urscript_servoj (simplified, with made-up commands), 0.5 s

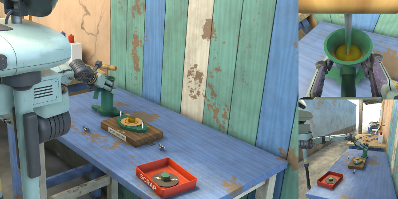R joints -99 84 82 105 -57 -49 145, 760 430 128, 79 29 -54, 34 -94 0, 57. Torso joints 600. Base. Camera -288 -1020 727, 63 70 -34, 75 -66 4
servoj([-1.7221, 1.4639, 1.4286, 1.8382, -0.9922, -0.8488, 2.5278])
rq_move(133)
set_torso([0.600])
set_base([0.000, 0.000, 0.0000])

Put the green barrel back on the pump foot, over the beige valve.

servoj([-1.7283, 1.5938, 1.2891, 1.9387, -1.1346, -0.9660, 2.4852])
rq_move(154)
set_torso([0.602])
set_base([0.000, 0.000, -0.0004])
